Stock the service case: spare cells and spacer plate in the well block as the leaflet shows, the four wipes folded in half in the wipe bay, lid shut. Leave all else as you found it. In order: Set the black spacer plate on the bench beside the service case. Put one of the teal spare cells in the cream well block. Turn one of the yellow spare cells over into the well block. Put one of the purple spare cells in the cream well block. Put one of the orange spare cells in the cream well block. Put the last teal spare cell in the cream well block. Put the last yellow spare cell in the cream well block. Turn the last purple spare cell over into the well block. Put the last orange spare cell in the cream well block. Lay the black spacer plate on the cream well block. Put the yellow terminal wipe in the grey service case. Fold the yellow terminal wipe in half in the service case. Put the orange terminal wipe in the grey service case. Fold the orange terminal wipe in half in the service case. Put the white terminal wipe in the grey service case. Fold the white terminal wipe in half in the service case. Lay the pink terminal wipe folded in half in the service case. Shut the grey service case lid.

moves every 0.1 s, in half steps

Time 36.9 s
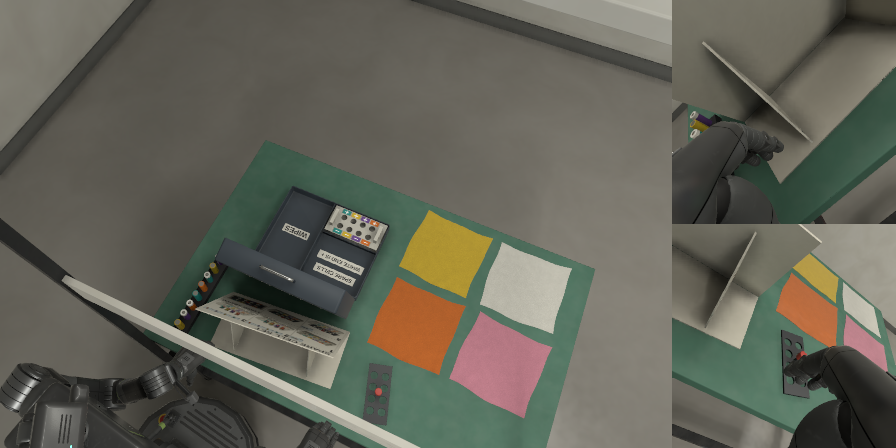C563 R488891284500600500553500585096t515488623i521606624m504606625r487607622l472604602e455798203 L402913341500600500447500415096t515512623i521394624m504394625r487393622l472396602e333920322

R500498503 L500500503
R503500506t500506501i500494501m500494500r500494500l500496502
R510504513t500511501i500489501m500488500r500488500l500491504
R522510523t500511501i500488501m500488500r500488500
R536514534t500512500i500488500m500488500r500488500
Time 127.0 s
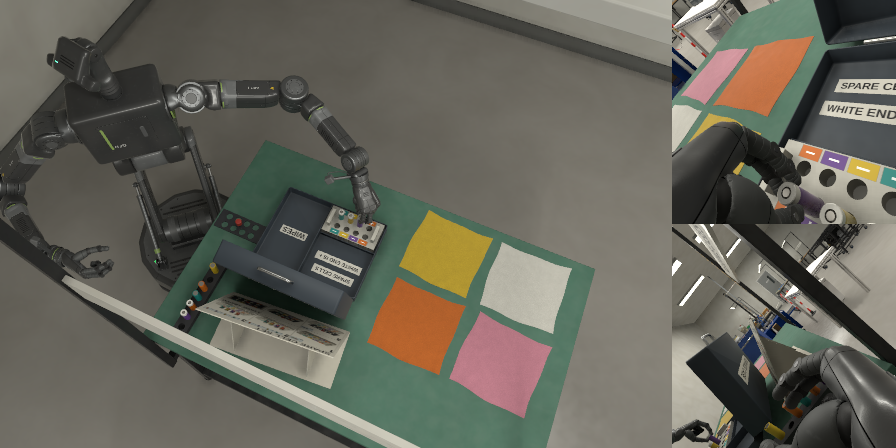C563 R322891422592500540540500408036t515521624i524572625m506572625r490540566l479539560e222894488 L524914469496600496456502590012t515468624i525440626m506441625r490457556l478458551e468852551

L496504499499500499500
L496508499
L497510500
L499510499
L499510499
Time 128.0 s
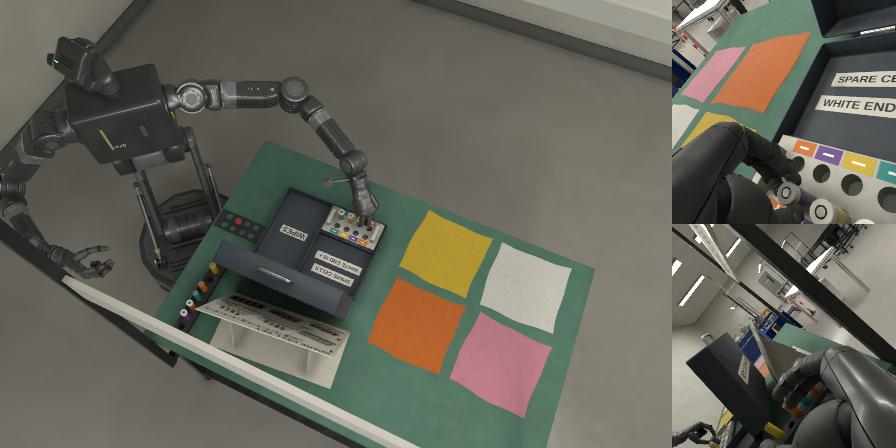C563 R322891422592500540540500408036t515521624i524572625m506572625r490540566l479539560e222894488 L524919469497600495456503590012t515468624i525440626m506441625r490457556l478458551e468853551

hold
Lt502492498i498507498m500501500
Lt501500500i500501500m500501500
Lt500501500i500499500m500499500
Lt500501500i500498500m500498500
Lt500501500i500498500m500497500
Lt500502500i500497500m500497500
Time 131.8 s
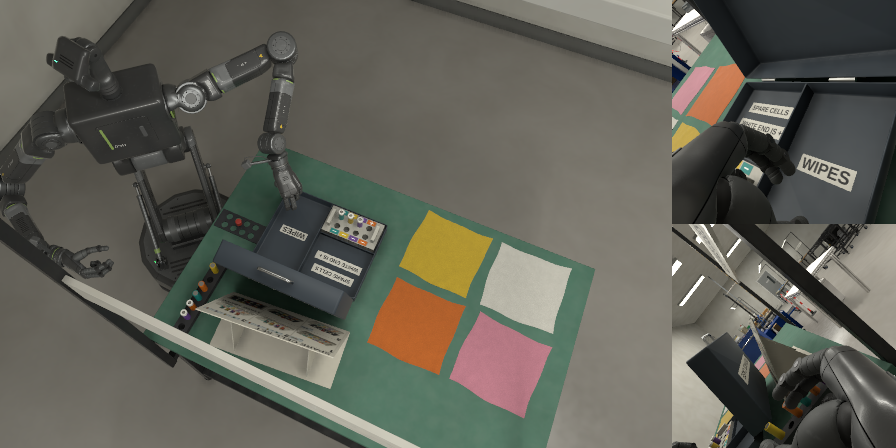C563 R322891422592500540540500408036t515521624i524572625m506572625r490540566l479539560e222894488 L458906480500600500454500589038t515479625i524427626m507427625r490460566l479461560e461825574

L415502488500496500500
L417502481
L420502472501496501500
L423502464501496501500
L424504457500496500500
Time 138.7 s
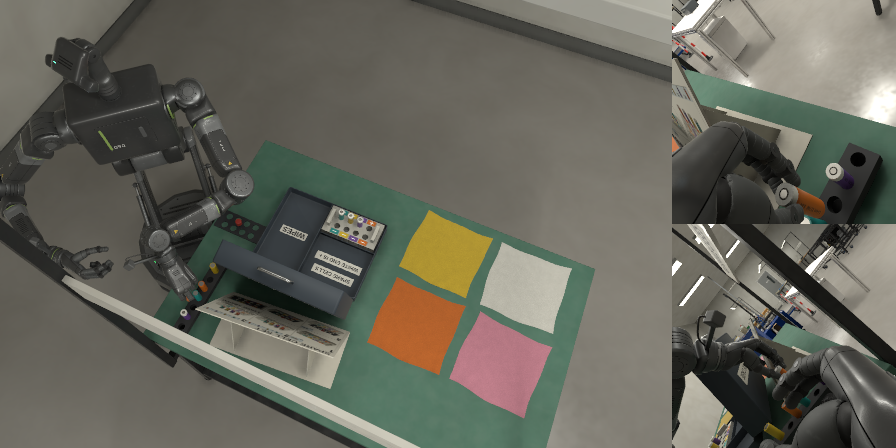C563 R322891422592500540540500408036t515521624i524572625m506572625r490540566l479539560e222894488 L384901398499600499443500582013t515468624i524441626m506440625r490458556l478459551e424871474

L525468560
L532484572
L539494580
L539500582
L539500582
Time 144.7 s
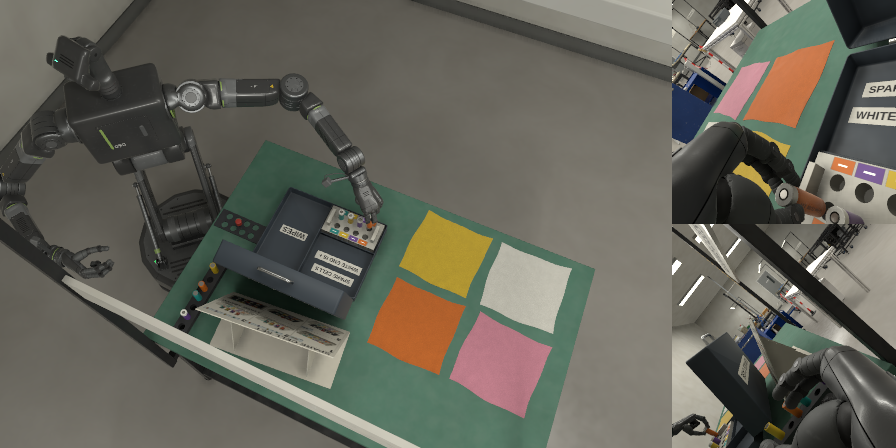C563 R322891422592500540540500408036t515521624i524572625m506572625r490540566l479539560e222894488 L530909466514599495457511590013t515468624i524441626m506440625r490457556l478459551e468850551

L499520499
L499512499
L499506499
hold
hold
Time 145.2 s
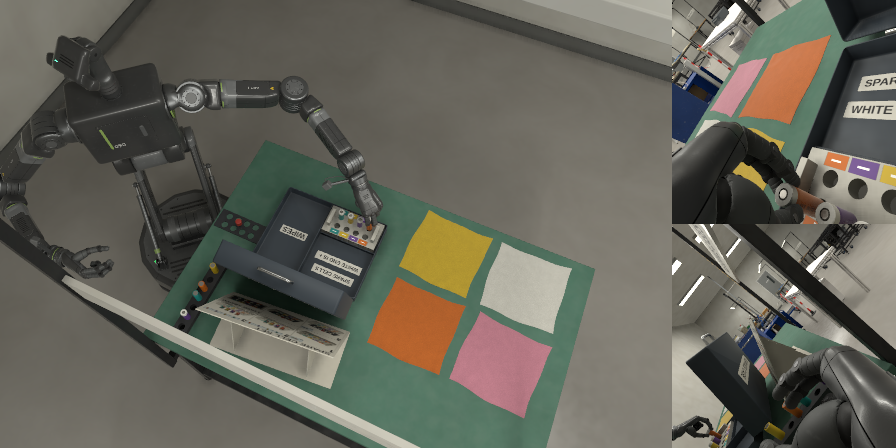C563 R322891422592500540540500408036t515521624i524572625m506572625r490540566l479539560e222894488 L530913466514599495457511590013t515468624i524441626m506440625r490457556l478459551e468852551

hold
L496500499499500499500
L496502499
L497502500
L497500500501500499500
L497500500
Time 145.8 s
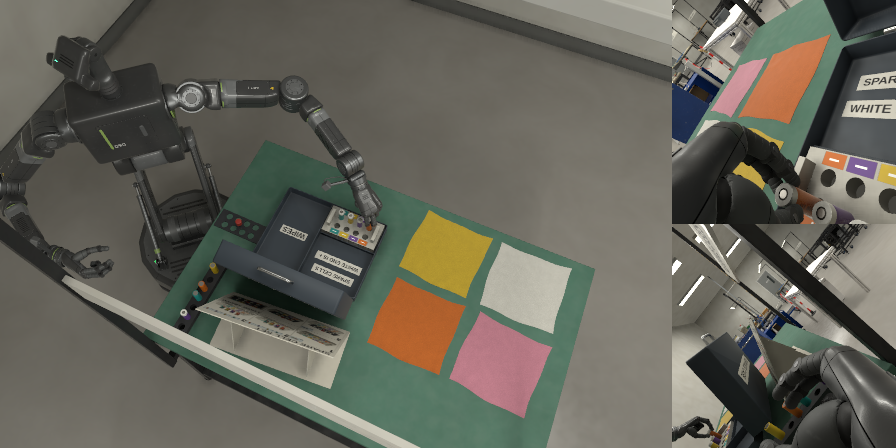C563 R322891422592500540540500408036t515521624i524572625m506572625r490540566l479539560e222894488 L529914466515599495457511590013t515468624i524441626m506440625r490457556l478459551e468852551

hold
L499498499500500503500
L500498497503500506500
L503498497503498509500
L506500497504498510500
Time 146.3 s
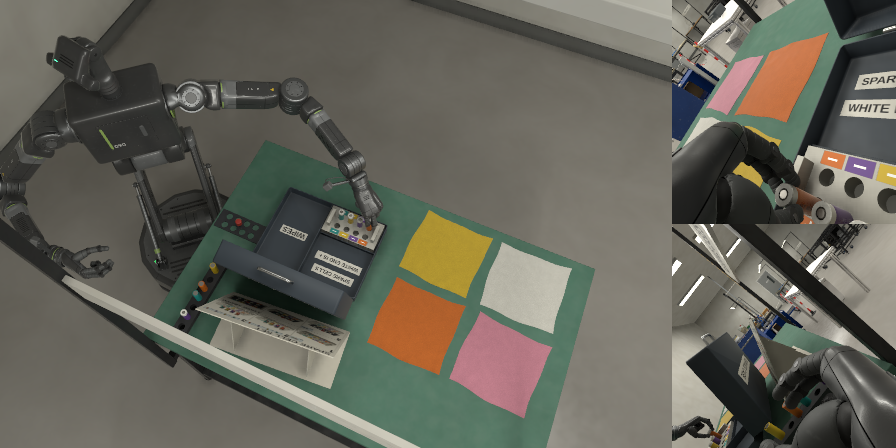C563 R322891422592500540540500408036t515521624i524572625m506572625r490540566l479539560e222894488 L530914466511599496456509589013t515468624i524441625m506440625r490457556l478459551e468853549

L509500497504500510500t503486496
L507502496503500511500
L503500497503500509500
hold
hold
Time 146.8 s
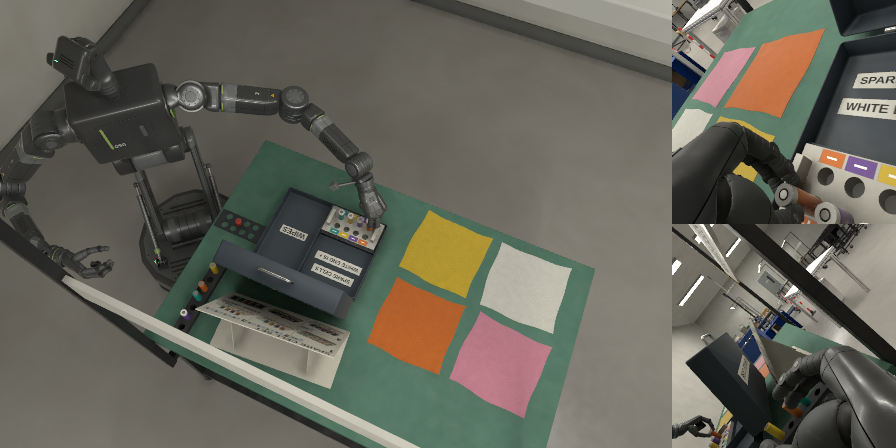C563 R322891422592500540540500408036t515521624i524572625m506572625r490540566l479539560e222894488 L531915465503600498456503590013t515468624i524441625m506440625r490457556l478459551e468856544

hold
hold
L499500499
L499504499
L499508499
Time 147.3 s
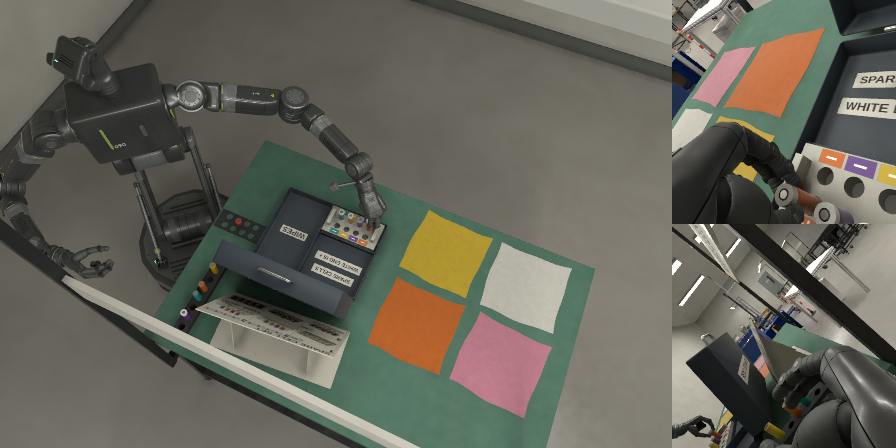C563 R322891422592500540540500408036t515521624i524572625m506572625r490540566l479539560e222894488 L531915465503600499456503590013t515468624i524441625m506440625r490457556l478459551e467856543

L499508499
L499508499501500501500
L500508500
L501508499
L499506499
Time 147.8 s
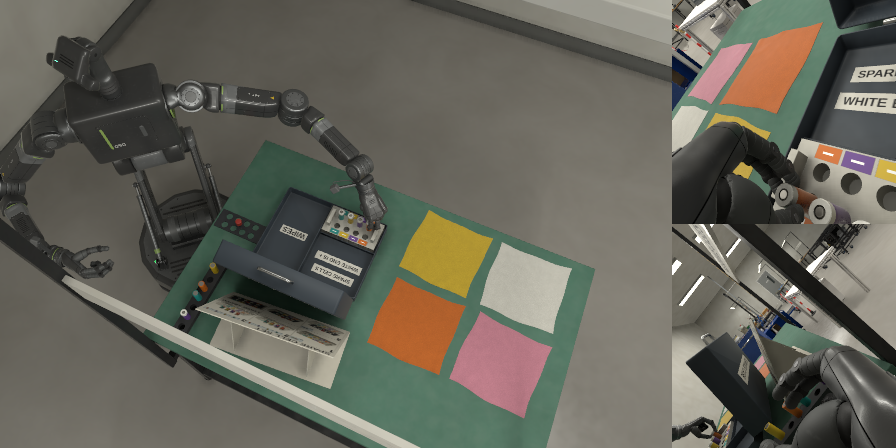C563 R322891422592500540540500408036t515521624i524572625m506572625r490540566l479539560e222894488 L532918465502600499456502590013t515468624i524441625m506440625r490457556l478459551e467858542

hold
L499498499500500500500
hold
hold
hold
Lt501493498i499505498m500502499
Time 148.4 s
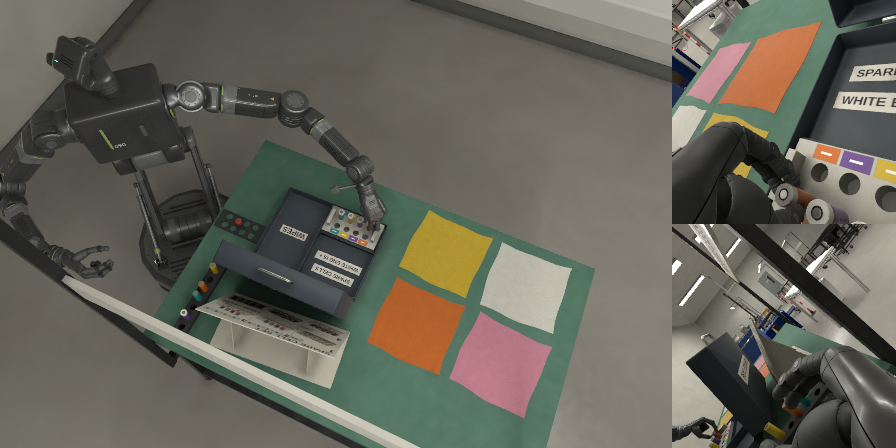C563 R322891422592500540540500408036t515521624i524572625m506572625r490540566l479539560e222894488 L532919465502600499456502590013t515468624i524441625m506440625r490457556l478459551e467858541

Lt500499500i500501500m500501500
Lt500501500i500499500m500499500
Lt500502500i500498500m500498500
Lt500502500i500498500m500497500
Lt500502500i500497500m500497500
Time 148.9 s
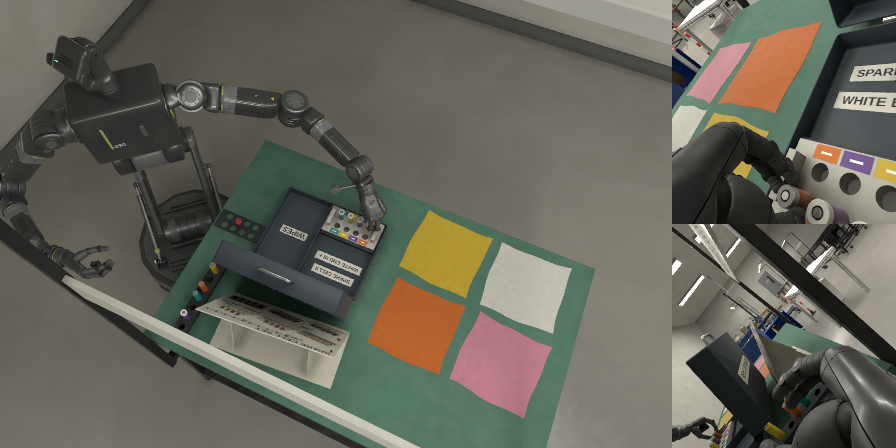C563 R322891422592500540540500408036t515521624i524572625m506572625r490540566l479539560e222894488 L532919465502600499456502590018t515471624i524438626m506437625r490457556l478459551e467858541

Lt500505500i500493500m500494500r500502504l500500502
Lt500503500l500501503
Lr500502507l501502506
Lr500500504l500501503
Lr500500504
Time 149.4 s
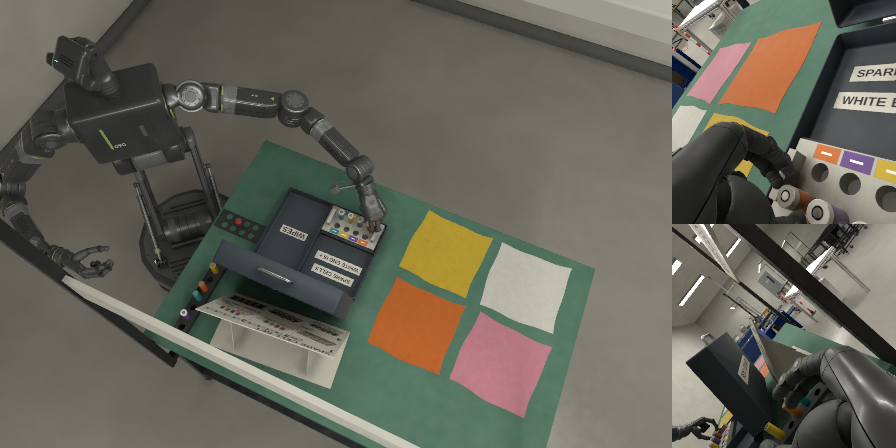C563 R322891422592500540540500408036t515521624i524572625m506572625r490540566l479539560e222894488 L532919465502600499456502590028t515475624i524432626m506432625r490459563l478460556e467858541

Lr500500502l500500502
Lr500500502
Lr500500502
Ll500500502
L497494500t500505500i499495500m500495500r500501501
L497486500r500501501
L496476501
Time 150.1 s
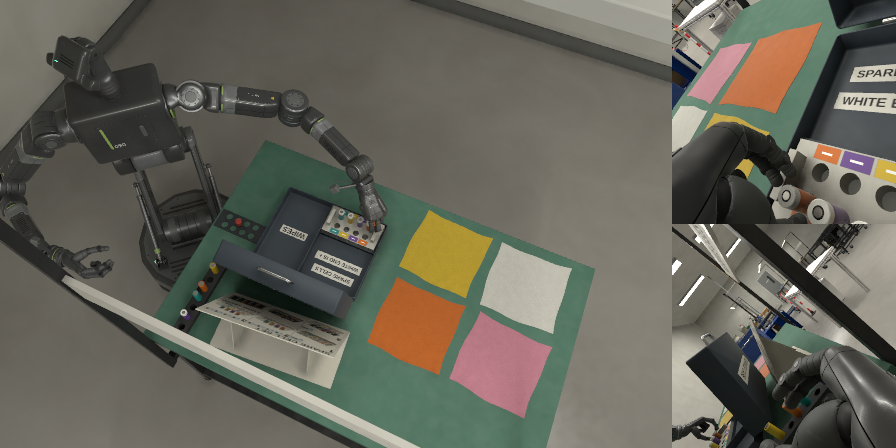C563 R322891422592500540540500408036t515521624i524572625m506572625r490540566l479539560e222894488 L532918465502600499456502590032t515477624i524429626m506429625r490459566l478460559e467858542

L489466503l501501501
L474462508
L457464514
L440470519500500503500
L425480526
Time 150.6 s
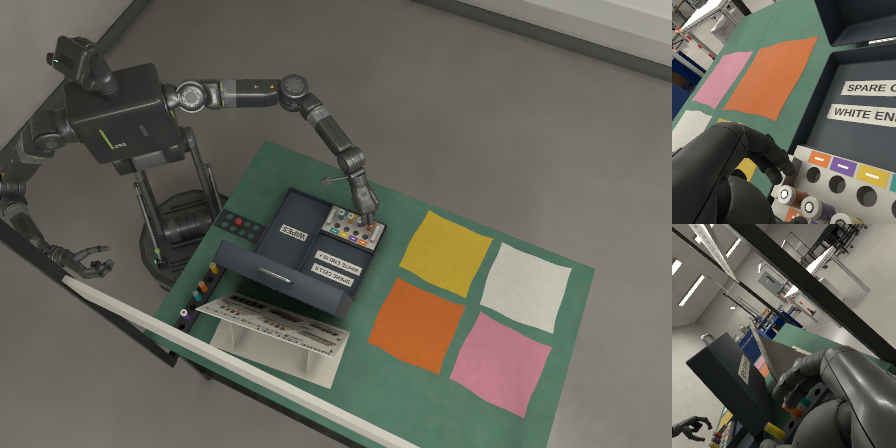C563 R322891422592500540540500408036t515521624i524572625m506572625r490540566l479539560e222894488 L523909468502600499456502590037t515479624i523427626m506427625r490460566l479461560e468849553

L416486529
L412488530501502501500
L413488529e484442549
L413488529500500503500
L413488526500500503500
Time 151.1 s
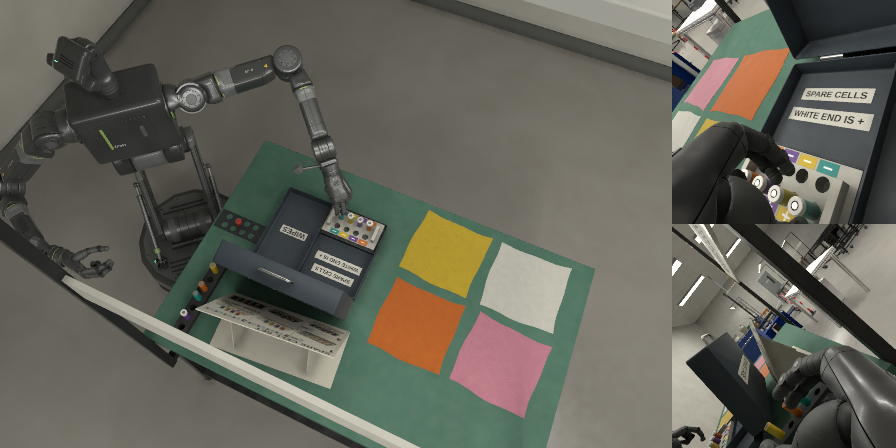C563 R322891422592500540540500408036t515521624i524572625m506572625r490540566l479539560e222894488 L500906477501600499456501590037t515479624i523427626m506427625r490460566l479461560e464832568

L414490523
L412494516
L411496509
L411498501500498503500
L411500495
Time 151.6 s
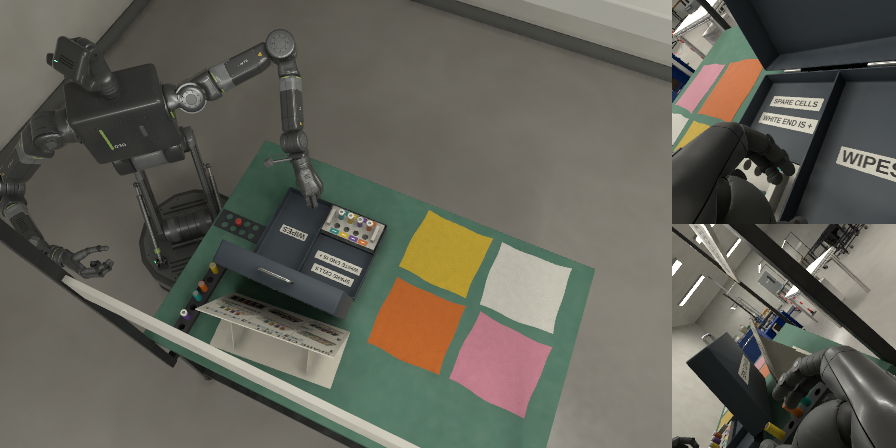C563 R322891422592500540540500408036t515521624i524572625m506572625r490540566l479539560e222894488 L476905481500600499456501590037t515479624i523427626m506427625r490460566l479461560e460823574

L410502493501498501500
L410502491501498501500
L410504491501496501500
L412504488
L414502481500496500500
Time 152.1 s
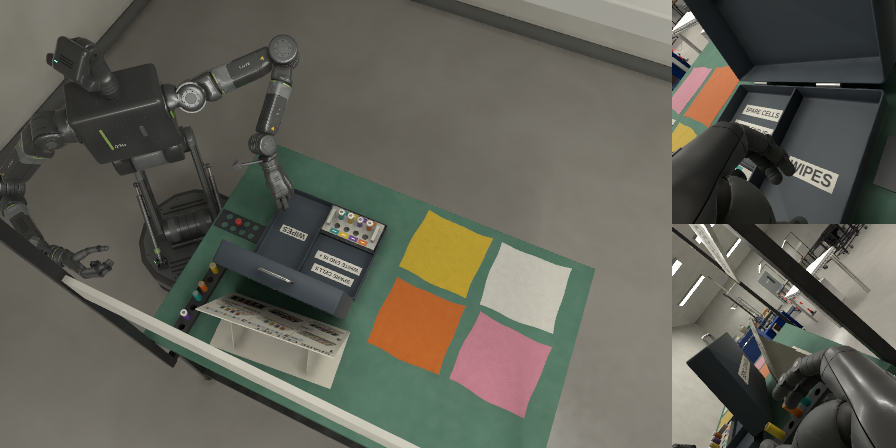C563 R322891422592500540540500408036t515521624i524572625m506572625r490540566l479539560e222894488 L451906480500600500453500588037t515479624i523427626m506427625r490460566l479461560e462828571

L415502471500496500500
L420502461501494501500
L424504454501492501500
L426504450500492500500
L424502448500492500500e498600387
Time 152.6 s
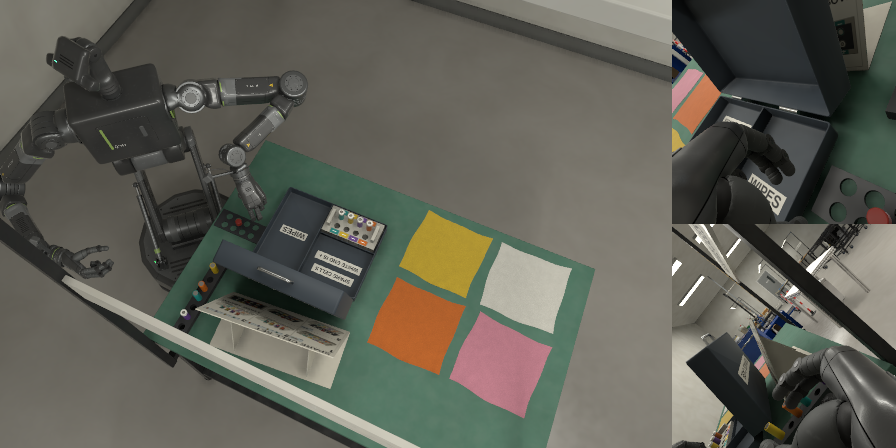C563 R322891422592500540540500408036t515521624i524572625m506572625r490540566l479539560e222894488 L429907469500600500448500585037t515479624i523427626m506427625r490460566l479461560e468852551

L427502446500492500500e487588381
L430502443501494499500
L436504440501496499500
L443502433500496500500
L448502427500496500500
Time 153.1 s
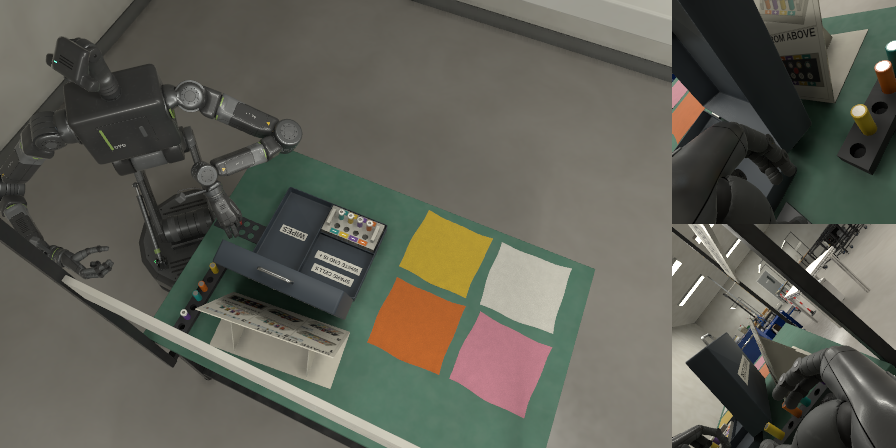C563 R322891422592500540540500408036t515521624i524572625m506572625r490540566l479539560e222894488 L411907453500600500443500582037t515479624i523427626m506427625r490460566l479461560e460872520

L451502425500496500500
L453502423
L453502423500498500500e451510422
L455502426
L458502426499498501500
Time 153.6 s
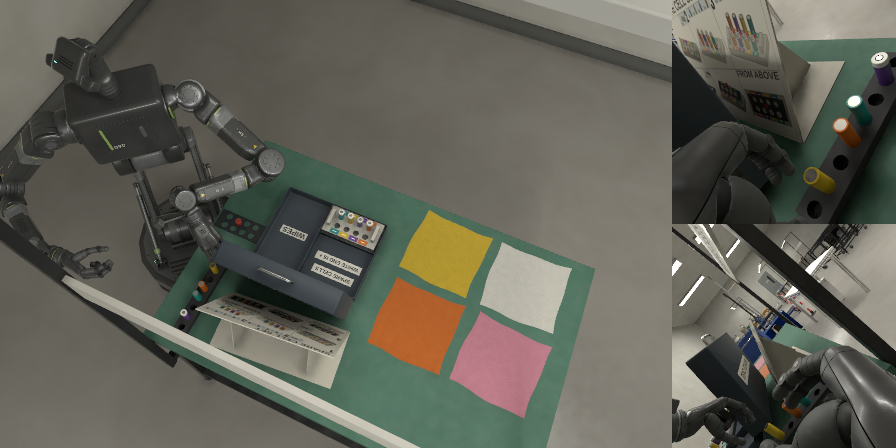C563 R322891422592500540540500408036t515521624i524572625m506572625r490540566l479539560e222894488 L397908432500600501441500581037t515479624i523427626m506427625r490460566l479461560e446877496

L463504428499498501500
L471506430
L481506432
L485508433
L488510439e468490467
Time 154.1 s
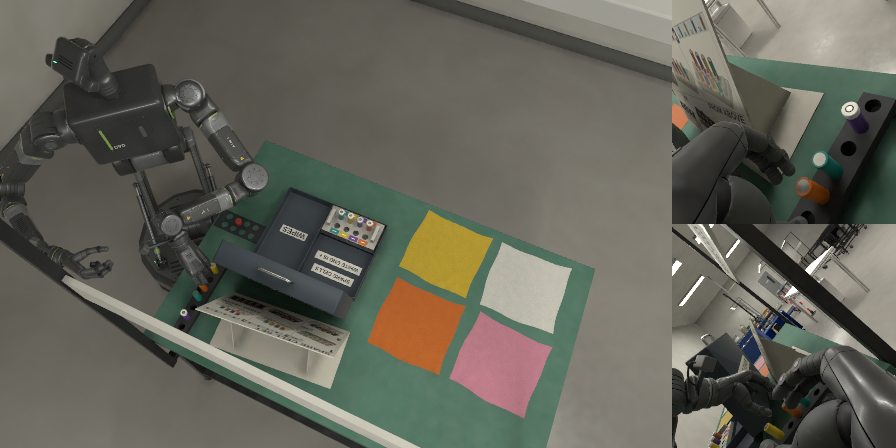C563 R322891422592500540540500408036t515521624i524572625m506572625r490540566l479539560e222894488 L389910412500600501440499580037t515479624i523427626m506427625r490460566l479461560e433877483

L492512446
L495518458
L496524473
L500528486
L501528496
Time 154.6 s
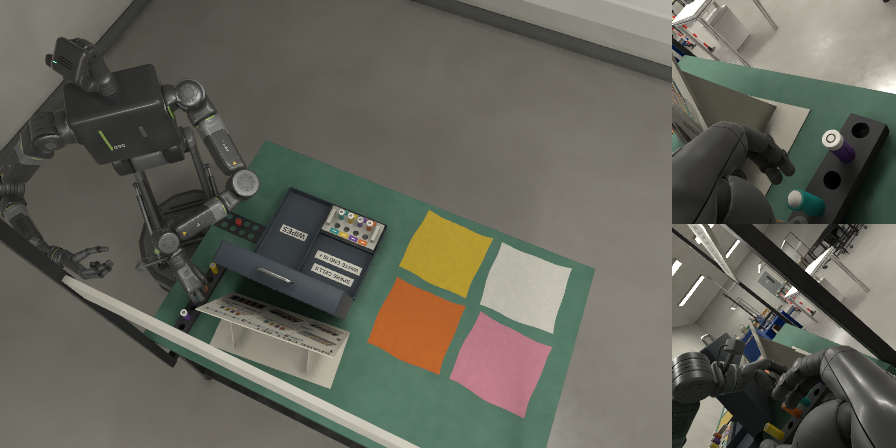C563 R322891422592500540540500408036t515521624i524572625m506572625r490540566l479539560e222894488 L387916402499600500440499580037t515479624i523427626m506427625r490460566l479461560e427877479

L501524501
L500516503
L501508501
L501502501
hold
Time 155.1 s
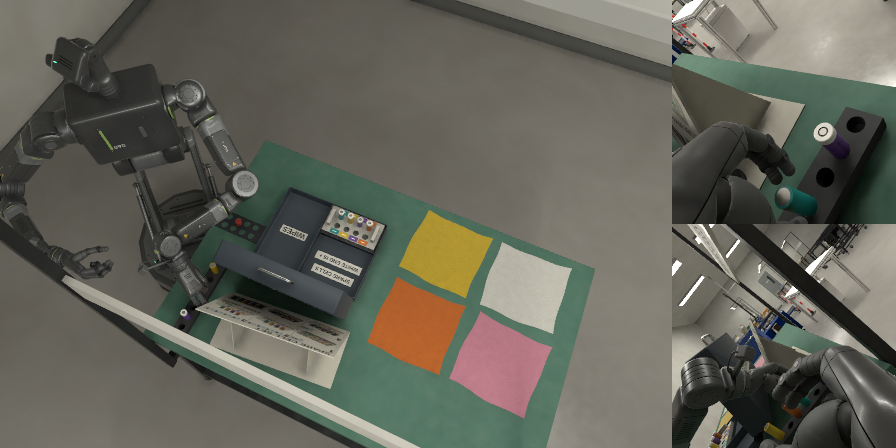C563 R322891422592500540540500408036t515521624i524572625m506572625r490540566l479539560e222894488 L387920402499600500440500580037t515479624i523427626m506427625r490460566l479461560e427879480

hold
hold
L503498503
L504498504
L504498504
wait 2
Lt500497500i500503500m500502500
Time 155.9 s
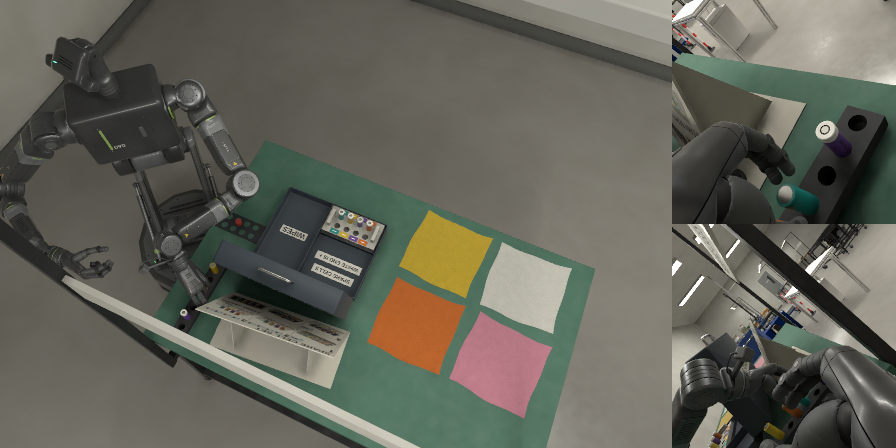C563 R322891422592500540540500408036t515521624i524572625m506572625r490540566l479539560e222894488 L388921402499600500440500580037t515479624i523427626m506427625r490460566l479461560e427879480

Lt500495500i500506500m500505500
Lt500495500
Lt500495500i500506500m500505500
Lt500496500i500506500m500505500
Lt500496500i500506500m500505500
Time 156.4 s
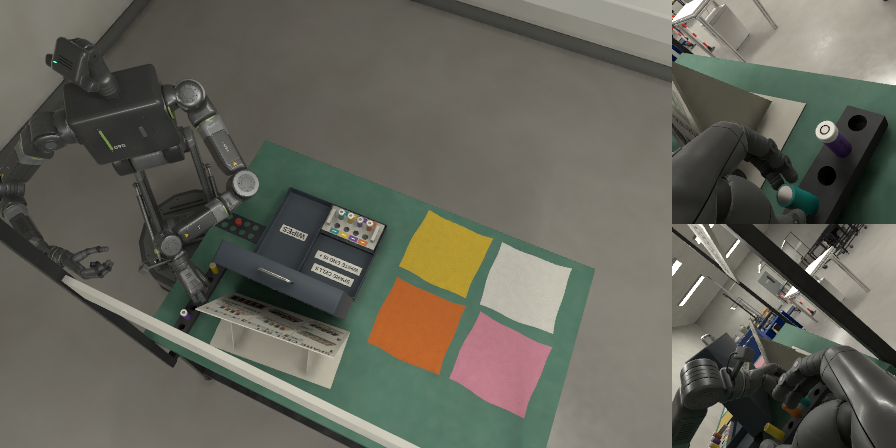C563 R322891422592500540540500408036t515521624i524572625m506572625r490540566l479539560e222894488 L388921402499600500440500580022t515473624i523436626m506434625r490460566l479461560e427879480

Lt500496500i500506500m500505500
Lt500496500i500506500m500505500
Lt500496500i500507500m500505500
Lt500501500i500501499m500505500
Lt501497499i500504498m500501499
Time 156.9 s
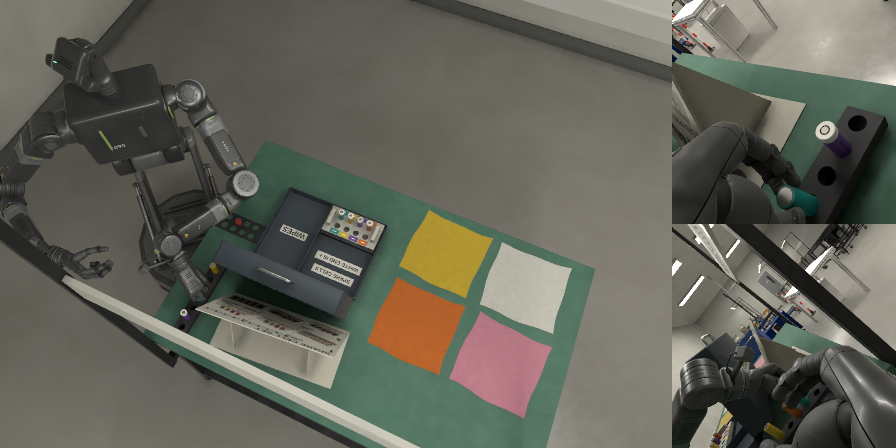C563 R322891422592500540540500408036t515521624i524572625m506572625r490540566l479539560e222894488 L388920402499600500440500580016t514472625i524441626m506441626r490460566l479461560e427879480

Lt501491498i499505498m500502499r500500499l500500499
Lt502486496i499507498m500502498r500500497l500500497
Lt501487497m500503499l501500497
Lm500504498r500500497
Li498508498r500500497l501499497
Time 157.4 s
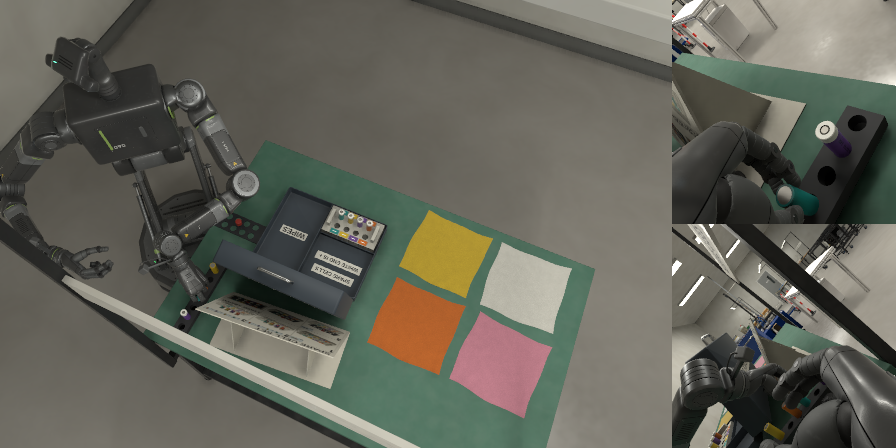C563 R322891422592500540540500408036t515521624i524572625m506572625r490540566l479539560e222894488 L388920402499600500440500580013t514469624i524441626m506440625r490460563l479461557e427879480

Lt502489497m500505498
Lr500500497
Lr500500497l500500498
hold
L501496501r500499497l500500498
L501490501
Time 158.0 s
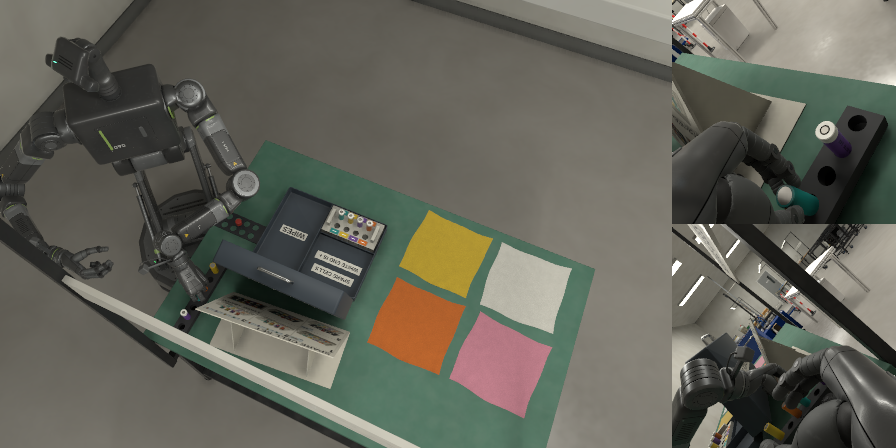C563 R322891422592500540540500408036t515521624i524572625m506572625r490540566l479539560e222894488 L388920402499600500440500580013t515469624i524441626m506440625r491460558l479460553e427879480

L501480501
L501470501m500504498r499499499l500499499
L500456503
L499444504e504474487
L498436510t502488496r500499499l500499499e507470487
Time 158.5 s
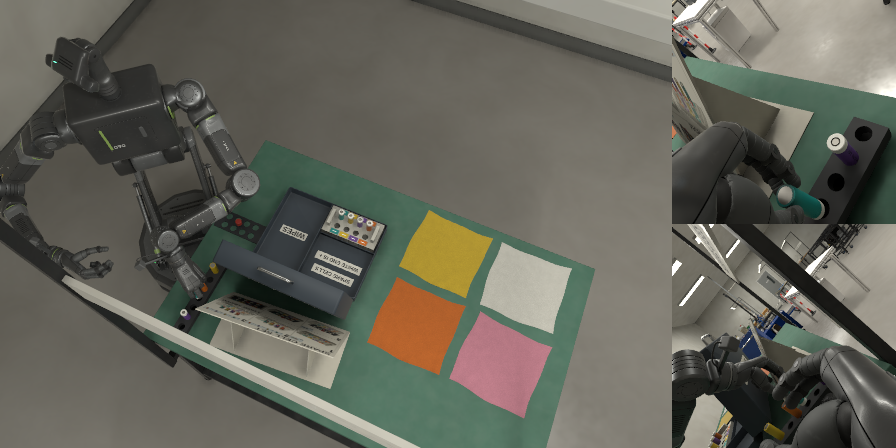C563 R322891422592500540540500408036t515521624i524572625m506572625r490540566l479539560e222894488 L387911402499600500440500580013t515469624i524441626m506440625r490459557l479459552e428876478

L500436517t502486496i499509497m500505498e509472492
L507444530t502485496m500506498r500498499
L517458545500498500500
L526476561
L533488574t503485495m499506497
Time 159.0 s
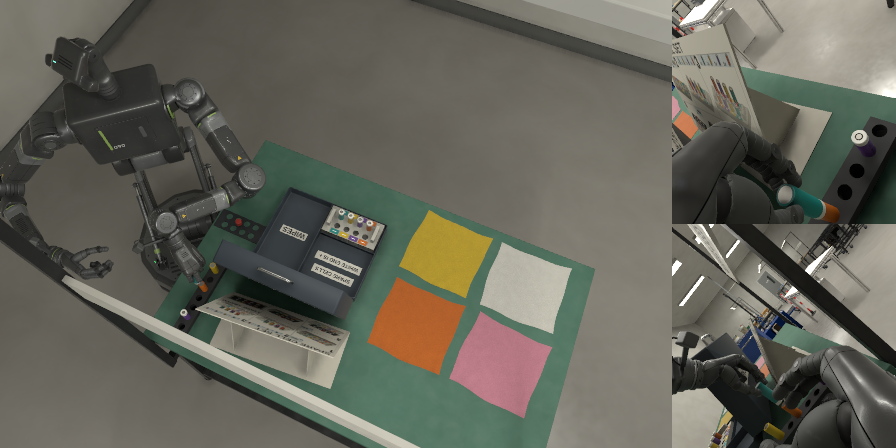C563 R322891422592500540540500408036t515521624i524572625m506572625r490540566l479539560e222894488 L390899412500600500440500580013t515469624i525442626m507440625r490457556l478458551e434872481

L537496578
L539498580
L537498578e552500556
L540500578500502500500i497510496
L542500577501504499500
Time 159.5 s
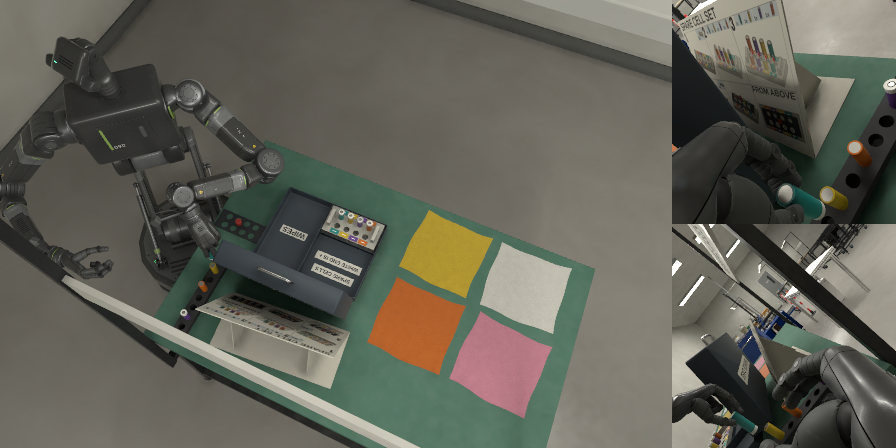C563 R322891422592500540540500408036t515521624i524572625m506572625r490540566l479539560e222894488 L401898433500600499440501580012t515469624i525442626m506441625r490457556l478458551e449873497

L545498574503506500500
L549500573501508501500
L553500571500510500500
L556498566500512500500
L560498559501512501500
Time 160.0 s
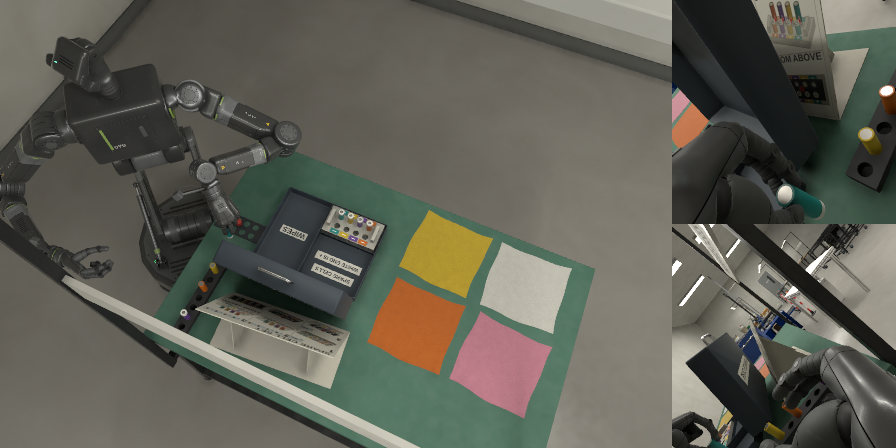C563 R322891422592500540540500408036t515521624i524572625m506572625r490540566l479539560e222894488 L414898453500600499447501585012t515469624i524442626m506441625r490457556l478458551e462868522

L566500550503512500500
L570498543501514499500
L576498535500516500500
L582498529500514500500
L585498526500510500500
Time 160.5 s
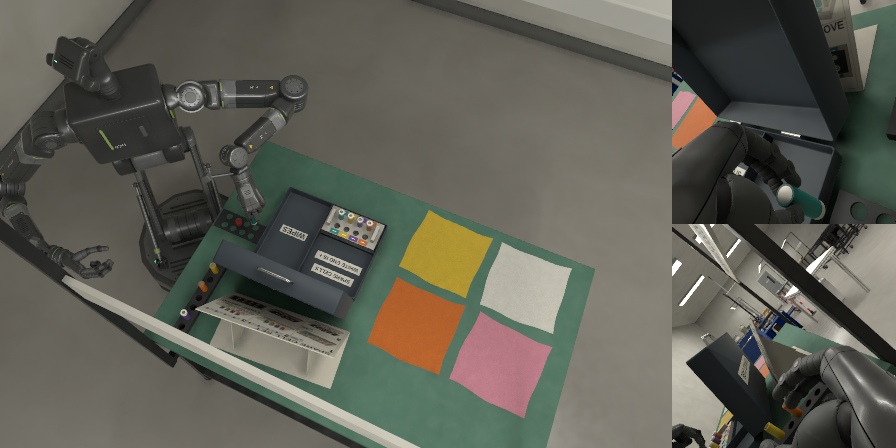C563 R322891422592500540540500408036t515521624i524572625m506572625r490540566l479539560e222894488 L434898464500600500458500591012t515469624i524442626m506441625r490457556l478458551e468848553

L583498525499508501500
L583498525
L583498525500498500500
L580498525e483460539
L582498523500498500500
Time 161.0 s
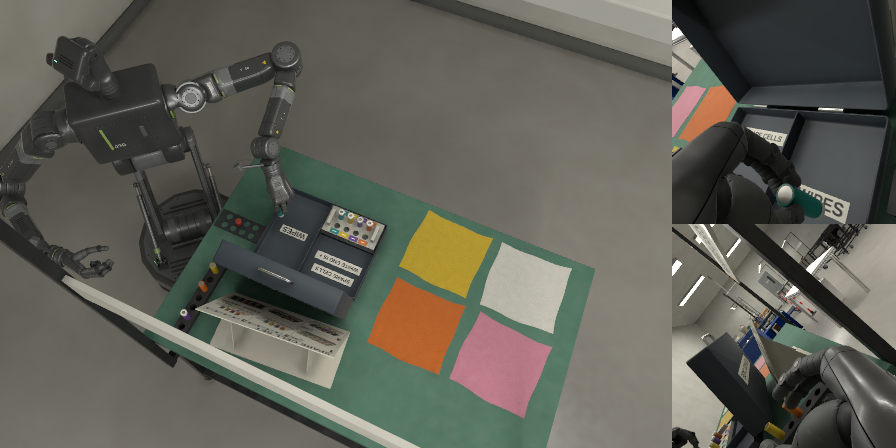C563 R322891422592500540540500408036t515521624i524572625m506572625r490540566l479539560e222894488 L455898471500600500461500592012t515469624i524442626m506441625r490457556l478458551e463831569

L582498518499496499500
L582500509497496494500
L581500499497498491500
L581500494497496489500
L579500487497496489500m500504499
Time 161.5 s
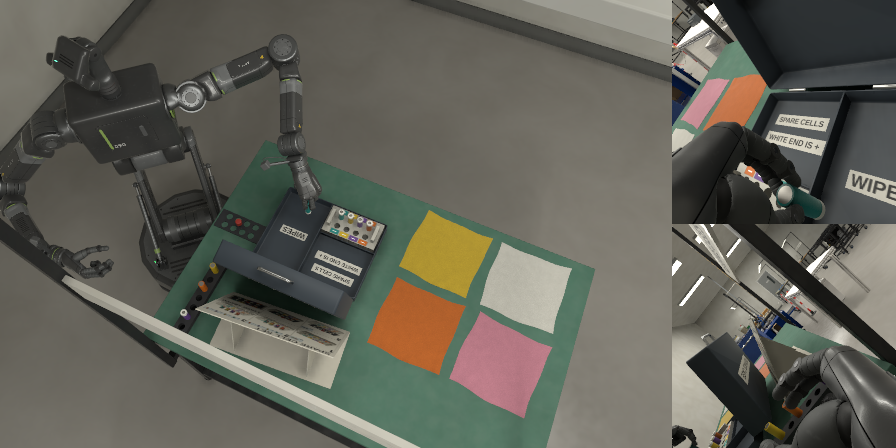C563 R322891422592500540540500408036t515521624i524572625m506572625r490540566l479539560e222894488 L480898474505600498458504591012t515469624i524442626m506441625r490457556l478458551e462827572

L577500484497496489500
L569500482496498490500
L560500484497498491500
L545502486
L534502489500500497500
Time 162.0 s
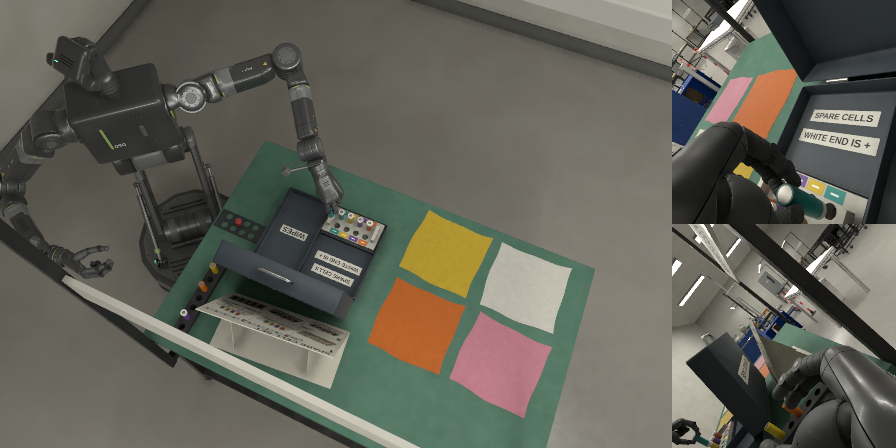C563 R322891422592500540540500408036t515521624i524572625m506572625r490540566l479539560e222894488 L498899470512599496457509590012t515469624i524441626m506440625r490457556l478458551e464833567

L523500492
L513498493
hold
hold
hold
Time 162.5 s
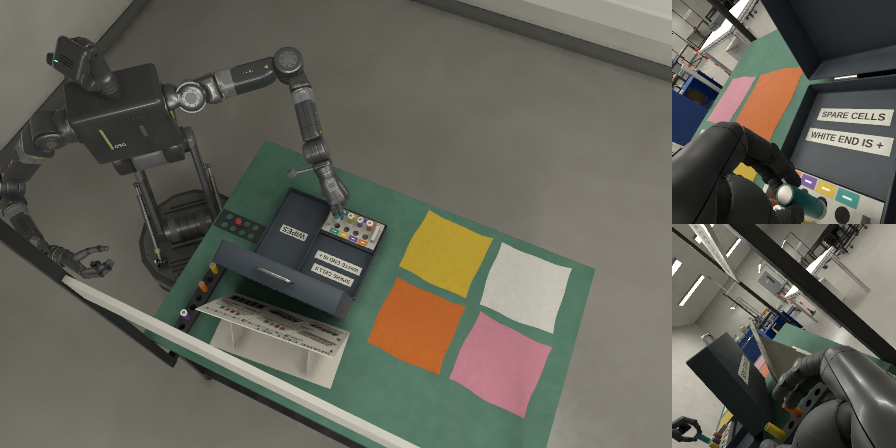C563 R322891422592500540540500408036t515521624i524572625m506572625r490540566l479539560e222894488 L502899469513599496457510590012t515469624i524441626m506440625r490457556l478458551e465834566

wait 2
L497498497
L496498496
hold
Lt502486496i497511496m500505498
hold
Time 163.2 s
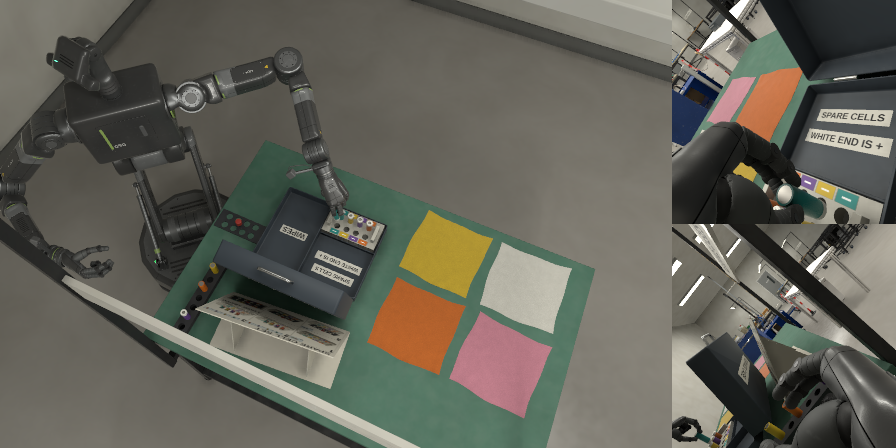C563 R322891422592500540540500408036t515521624i524572625m506572625r490540566l479539560e222894488 L502899469513599496457510590012t515469624i524441626m506440625r490457556l478458551e465835566

hold
L499500499
L499504499497500500500
L499510499496500499500
L500514500496500499500
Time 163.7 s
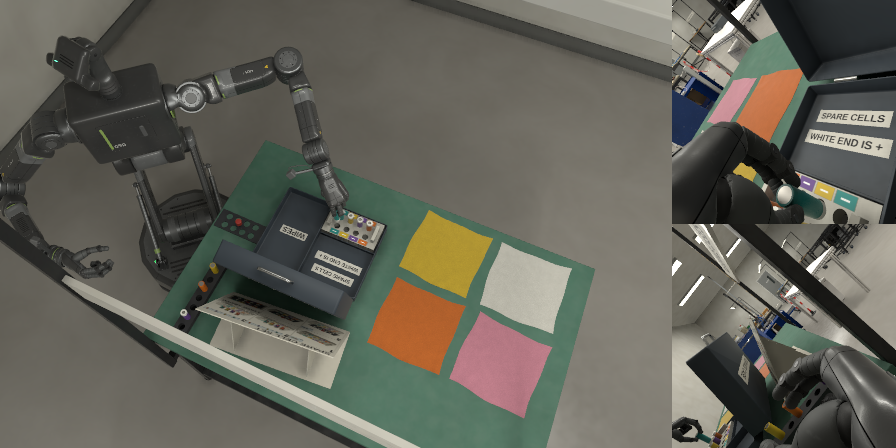C563 R322891422592500540540500408036t515521624i524572625m506572625r490540566l479539560e222894488 L502900469513599494457511590013t515469624i524441626m506441625r490457556l478458551e465834566

L499520501496500499500
L499526501497500497500
L499528499
L499530499
L499526499
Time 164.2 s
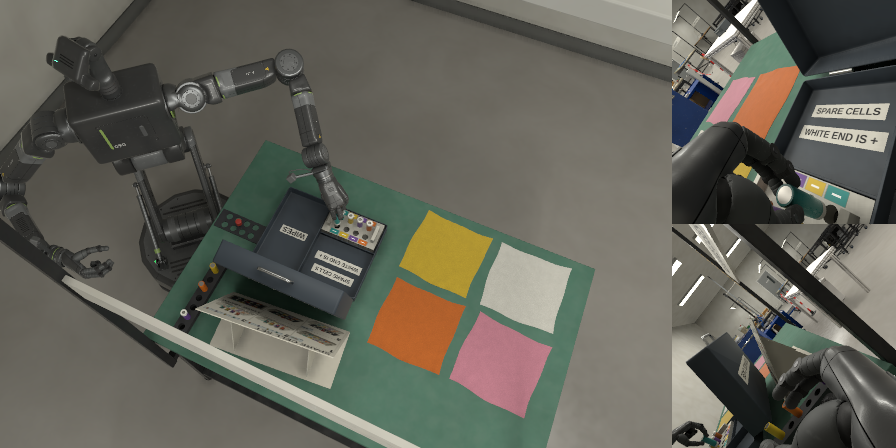C563 R322891422592500540540500408036t515521624i524572625m506572625r490540566l479539560e222894488 L502908469515599492457514589013t515469624i524441626m506441625r490457556l478458551e465836565

L499522499
L499514499
L499508499
hold
L499500499
